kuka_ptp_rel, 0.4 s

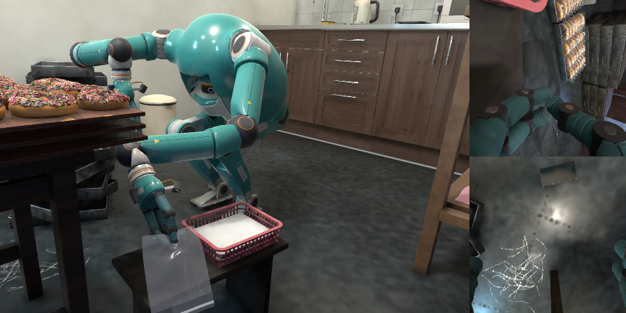R joints 123 41 -69 107 82 -96 3, 507 15 464, 0 0 -100, 0 100 0, 126, tips 0 -75 146, 12 74 147, -12 74 147. L joints 77 47 -23 72 -5 -102 -78, 664 485 332, 9 80 -60, 6 59 80, 0, tips 0 8 147, 12 -4 148, -12 -4 148. Torso joints 30. Camera 1041 1014 722, -69 -65 -30, -70 72 4

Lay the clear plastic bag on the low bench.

L: PTP_REL {A1 0.53, A2 -5.26, A3 -0.57, A4 -0.13, A5 0.29, A6 -1.66, A7 2.85}
